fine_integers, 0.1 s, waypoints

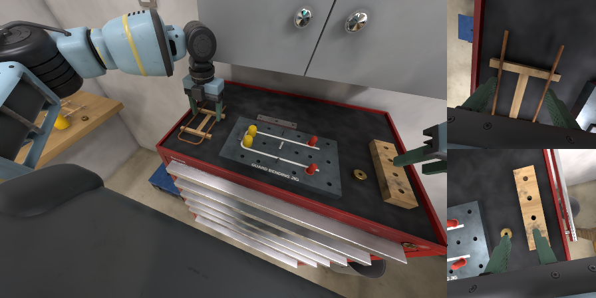R 477 -265 96, 36 0 -93, -1 -100 0, 37. L 554 236 24, -1 0 -100, -1 -100 0, 80. Base. Camera 186 28 343, 59 23 -77, 37 -93 0
47690,-26540,9647,-30884,200,-5692,3748,55363,23598,2352,31392,-160,-90,7950,0,0,0

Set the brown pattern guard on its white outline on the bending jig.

47693,-26538,9651,-30892,192,-5661,3748,55259,23201,4767,31407,-257,24,7000,3,49,-5
